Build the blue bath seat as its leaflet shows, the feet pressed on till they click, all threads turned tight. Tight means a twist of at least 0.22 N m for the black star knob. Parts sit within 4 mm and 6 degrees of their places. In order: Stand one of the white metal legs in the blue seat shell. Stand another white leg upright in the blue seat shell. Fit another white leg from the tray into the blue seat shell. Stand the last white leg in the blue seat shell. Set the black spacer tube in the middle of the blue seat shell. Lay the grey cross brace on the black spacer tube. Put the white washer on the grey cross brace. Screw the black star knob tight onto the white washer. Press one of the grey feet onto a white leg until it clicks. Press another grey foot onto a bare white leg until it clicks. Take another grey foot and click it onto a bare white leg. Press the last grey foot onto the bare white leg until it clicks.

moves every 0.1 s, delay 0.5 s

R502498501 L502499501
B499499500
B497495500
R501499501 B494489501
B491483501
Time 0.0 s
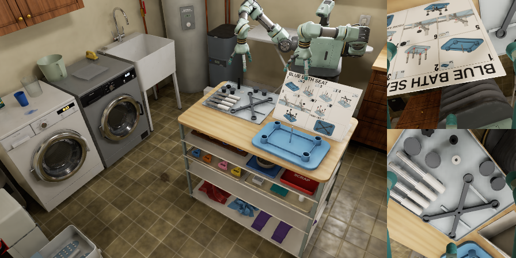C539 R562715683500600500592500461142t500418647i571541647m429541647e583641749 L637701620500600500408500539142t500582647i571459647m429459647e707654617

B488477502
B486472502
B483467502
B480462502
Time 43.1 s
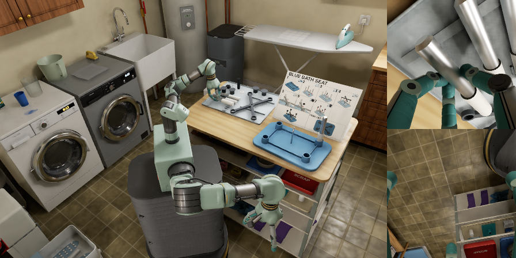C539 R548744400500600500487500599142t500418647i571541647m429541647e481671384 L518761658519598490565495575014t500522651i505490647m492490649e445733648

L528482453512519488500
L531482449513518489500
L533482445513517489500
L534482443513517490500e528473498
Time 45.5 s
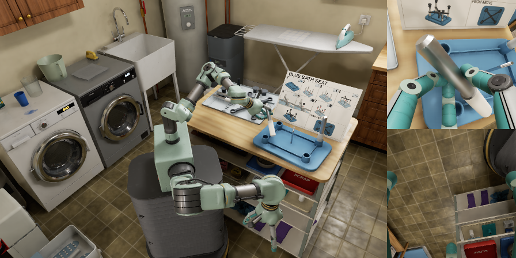C539 R548745400500600500487500599142t500418647i571541647m429541647e481671384 L583734563571567522569440460014t500522651i505490647m492490649e508688615

L534491444521510495500
L533492447522509495500
L530492452523509495500
L527493456523508495500
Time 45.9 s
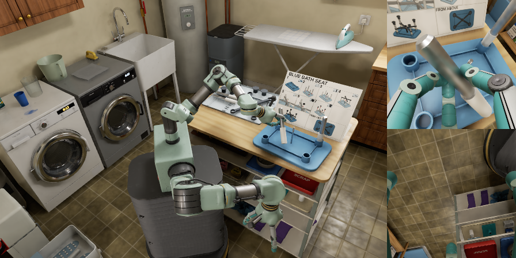C539 R548745400500600500487500599142t500418647i571541647m429541647e481671384 L596730544576559527562448441014t500522651i505490647m492490649e520683593

L523495463524508495500
L519496468524507496500
L515498475523506496500
L511498480521505497500
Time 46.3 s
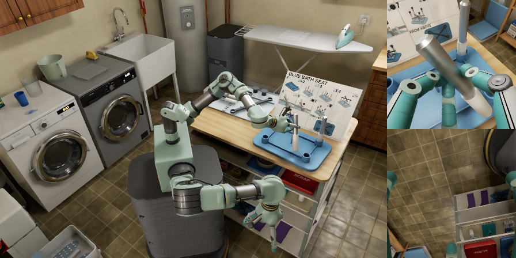C539 R548745400500600500487500599142t500418647i571541647m429541647e481671384 L608728526581548532553462424014t500522651i505490647m492490649e527681570

L508499486516504497500
L505498490512503498500
hold
L501498497504501499500
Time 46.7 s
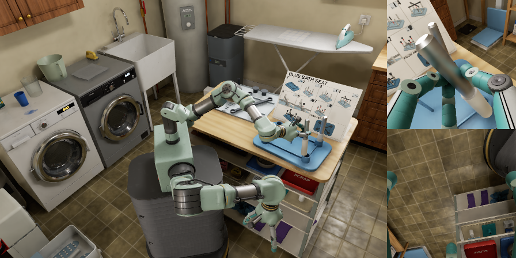C539 R548745400500600500487500599142t500418647i571541647m429541647e481671384 L617726514586536536545482412014t500522651i505490647m492490649e529683552

hold
L499499500501500500500
hold
hold
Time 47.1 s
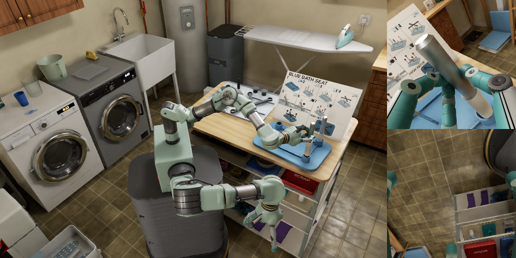C539 R548745400500600500487500599142t500418647i571541647m429541647e481671384 L620726509588526539540498409014t500522651i505490647m492490649e529685541

hold
hold
hold
L498498502
L498498503
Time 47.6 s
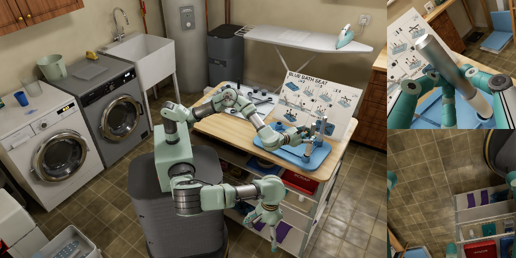C539 R548745400500600500487500599142t500418647i571541647m429541647e481671384 L620726509588526539540500408014t500522651i505490647m492490649e529686540

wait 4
L498500501502500499500
L498502500504500498500
L498504500505500498500
L498505499504500498500
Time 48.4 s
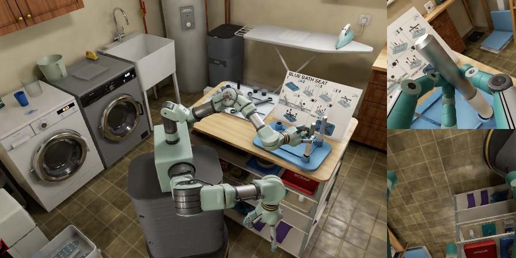C539 R548745400500600500487500599142t500418647i571541647m429541647e481671384 L620726509588526539540500408014t500522651i505490647m492490649e529686540

L498505500
L498506501
L498505501
L498505501
hold
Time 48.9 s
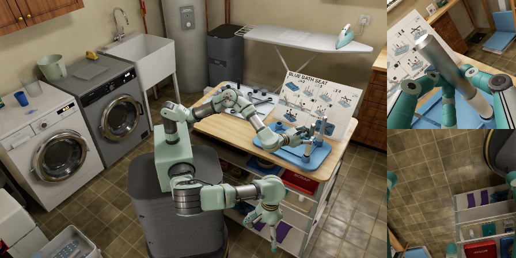C539 R548745400500600500487500599142t500418647i571541647m429541647e481671384 L620727509589523540540503409014t500522651i505490647m492490649e529686539

L499501501
hold
hold
hold
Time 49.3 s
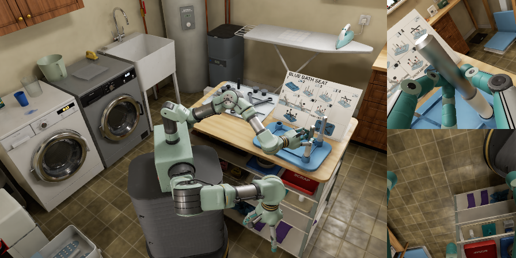C539 R548745400500600500487500599142t500418647i571541647m429541647e481671384 L620729509589522540540504409014t500522651i505490647m492490649e530687538

L498506501
L498514501
L498519501
L499519501
L499515501
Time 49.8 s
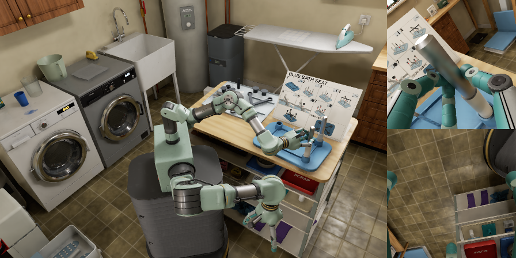C539 R548745400500600500487500599142t500418647i571541647m429541647e481671384 L620730509589522540540504409014t500522651i505490647m492490649e530688538

L498511501
hold
hold
L499500501
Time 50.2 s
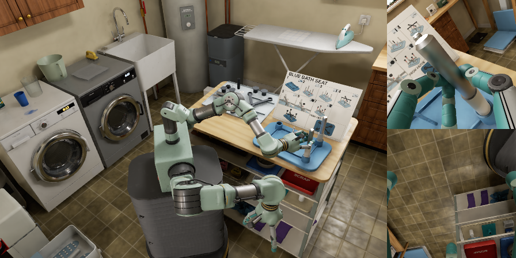C539 R548745400500600500487500599142t500418647i571541647m429541647e481671384 L620735509589522540540504409014t500522651i505490647m492490649e531690537

hold
hold
hold
Lt500509498i510494499m494497500
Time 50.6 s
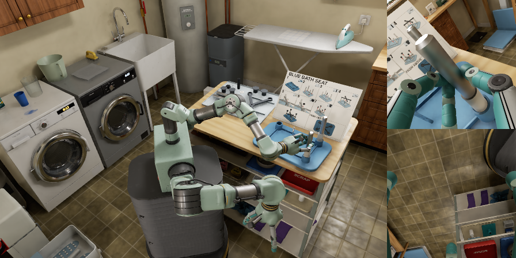C539 R548745400500600500487500599142t500418647i571541647m429541647e481671384 L620738509589522540540504409014t500522651i505490647m492490649e532692537

Lt500512495m491495500
Lt500512495i510494499m489494501
Lt500518497i508496501m493497501
Lt500508500i503502501m499502499
Lt500500501i501504501m501504498
Lt500494501i499505500m501504498
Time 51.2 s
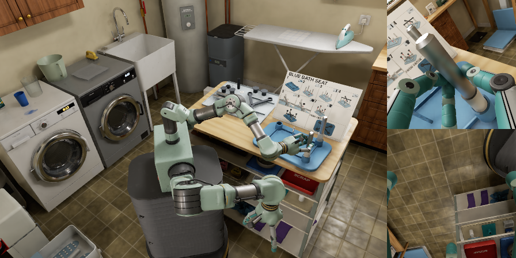C539 R548745400500600500487500599142t500418647i571541647m429541647e481671384 L620739509589522540540504409019t500525649i508489646m491490648e532692537

hold
Lt500497500
Li500501500
hold
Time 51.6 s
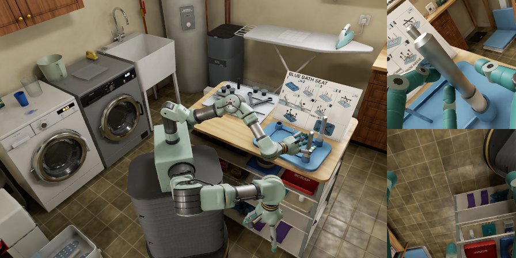C539 R548745400500600500487500599142t500418647i571541647m429541647e481671384 L620739509589522540540504409040t500541646i517486646m483487649e532692537

hold
hold
hold
L491491501
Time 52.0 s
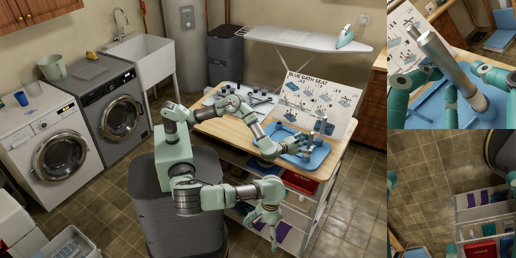C539 R548745400500600500487500599142t500418647i571541647m429541647e481671384 L620739509589522540540504409033t500535647i516489646m484490647e532692537

L483484500
L475477500499500500500
L470476503497499500500
L469482516491498501500
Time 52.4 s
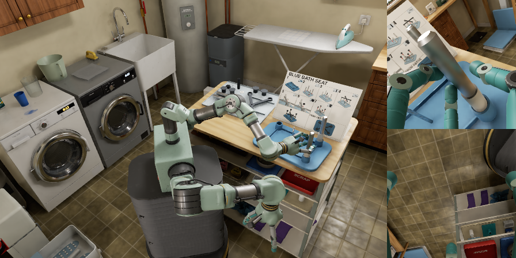C539 R548745400500600500487500599142t500418647i571541647m429541647e481671384 L620739509589522540540504409033t500535647i517490646m484490647e532692537

L470490532485497502500i500501500
L471497547480496503500
L470501556477496503500
L468503561476495503500
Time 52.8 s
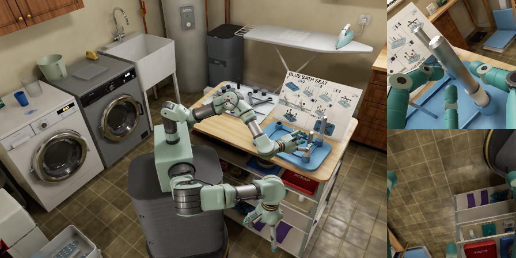C539 R548745400500600500487500599142t500418647i571541647m429541647e481671384 L615734509589522540540504408033t500535647i517490646m484490647e530688537

L467504563476494503500t500499500
L466504564476493503500
L466505564477493504500
L466506565478493504500
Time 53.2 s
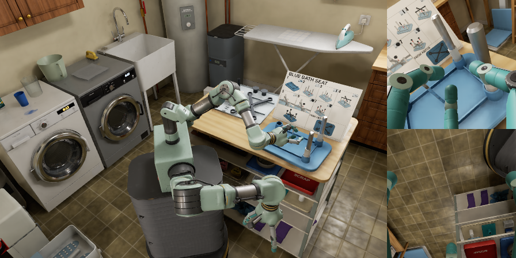C539 R548745400500600500487500599142t500418647i571541647m429541647e481671384 L605732518587530539543490410032t500535647i517490646m484490647e526679548

L466507565479492504500
L466507565479492504500
L467507564479491504500
L467507564480491505500
